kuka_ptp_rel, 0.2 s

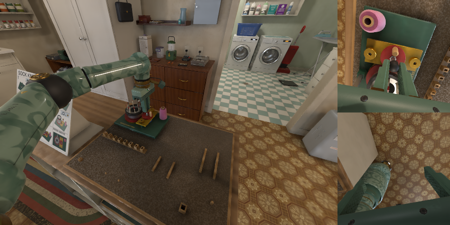R joints 145 76 -108 120 158 -132 93, 402 -363 233, -1 0 -100, 0 -100 0, 110. L joints 106 45 -91 71 128 -112 -28, 614 344 111, 0 0 -100, -100 1 0, 17. Torso joints 222. Base. Camera 197 36 469, 73 33 -60, 41 -91 0

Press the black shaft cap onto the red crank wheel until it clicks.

R: PTP_REL {A1 0.04, A2 0.03, A3 0.00, A4 0.05, A5 0.04, A6 -0.03, A7 0.04}
L: PTP_REL {A1 -0.78, A2 -0.02, A3 0.02, A4 -0.15, A5 -0.99, A6 0.93, A7 -0.22}
L: GRIP(0.0)
